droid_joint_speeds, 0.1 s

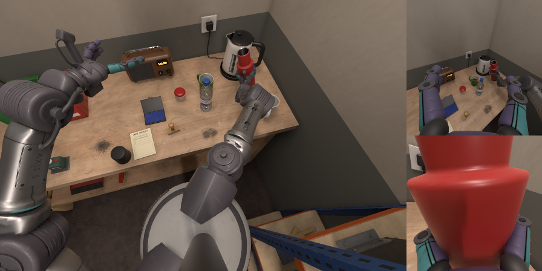R joints 76 91 36 62 -23 56 60, 153 -713 1014, 34 -94 -1, -88 -33 34, 60, tips 0 -38 94, 8 33 96, -8 33 96. L joints 118 -8 114 62 110 43 -93, 306 -220 1397, 14 -96 -25, -99 -14 0, 83, tips 0 50 96, 8 -49 97, -8 -49 96. Torso joints 427. Camera 11 -53 1644, 21 -36 -91, -86 -50 0

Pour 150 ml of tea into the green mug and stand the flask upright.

[0.10, 0.29, 0.07, 0.04, -0.17, -0.12, 0.60, 0.46, 0.000, 0.000, 0.000, 0.000, 0.000, 0.000, 0.000, 0.000, 0.000, 0.00, 0.00, 0.00, 0.00, 0.00, 0.00, 0.00, 0.00, 0.000, 0.000, 0.000, 0.000, 0.000, 0.000, 0.000, 0.000, 0.000, 0.000]
